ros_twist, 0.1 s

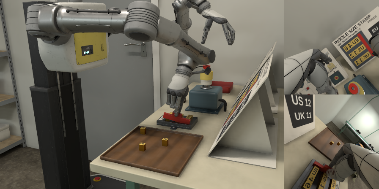R 521 -7 60, -13 -2 -99, 0 -100 2, 0, tips 17 40 134, 17 60 136, 7 48 68, -11 47 60. L 592 285 304, 0 0 -100, -100 0 0, 104, tips 9 10 133, 25 -112 135, 6 -113 135, -11 -113 131. Base. Camera 902 -974 435, -46 84 -28, 88 47 -4

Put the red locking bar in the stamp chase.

right_twist: {linear: {x: -0.008, y: 0.003, z: -0.018}, angular: {x: -0.09, y: -0.32, z: 0.00}}
right_gripper: {position: 0.001}
right_thumb: {thumb_x: 0.000, thumb_y: 0.000, thumb_z: 0.000}
right_index: {index_x: 0.000, index_y: 0.000, index_z: 0.000}
right_middle: {middle_x: 0.000, middle_y: 0.000, middle_z: 0.000}
right_ring: {ring_x: 0.000, ring_y: 0.000, ring_z: 0.000}
left_twist: {linear: {x: -0.002, y: -0.004, z: 0.002}, angular: {x: 0.00, y: 0.00, z: 0.00}}
left_gripper: {position: 0.104}
left_thumb: {thumb_x: 0.000, thumb_y: 0.000, thumb_z: 0.000}
left_index: {index_x: 0.000, index_y: 0.000, index_z: 0.000}
left_middle: {middle_x: 0.000, middle_y: 0.000, middle_z: 0.000}
left_ring: {ring_x: 0.000, ring_y: 0.000, ring_z: 0.000}
cmd_vel: {linear: {x: 0.000, y: 0.000}, angular: {z: 0.00}}
